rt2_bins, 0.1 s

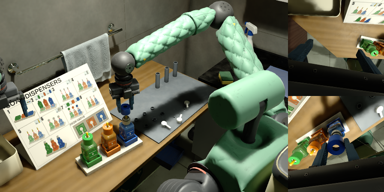R 535 135 1023, 1 0 -100, -27 -96 0, 40. L 598 557 1137, 0 0 -100, 0 -100 0, 110. Camera -267 643 1776, 64 -48 -59, -61 -80 -1

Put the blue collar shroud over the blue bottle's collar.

0 128 128 121 129 128 126 178 128 128 128 128 128 128 0
